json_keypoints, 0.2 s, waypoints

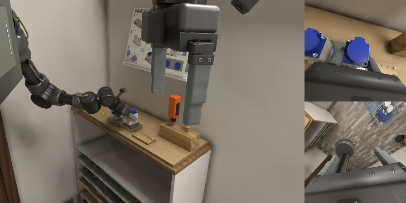R 441 -396 467, 0 0 -100, 0 -100 0, 110. L 563 364 81, 63 32 -71, 46 -89 0, 60. Base. Camera 316 -661 570, 32 88 -35, 95 -32 5
{"right": {"points": [441.4, -395.5, 587.0, 441.3, -330.5, 467.0, 441.3, -460.5, 467.0]}, "left": {"points": [487.9, 325.5, 165.4, 581.8, 329.1, 80.8, 545.0, 399.8, 80.5]}, "base": [0.0, 0.0, 0.000]}

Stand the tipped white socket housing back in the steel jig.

{"left": {"points": [488.1, 325.4, 160.3, 579.6, 333.5, 75.7, 547.4, 395.3, 75.4]}}
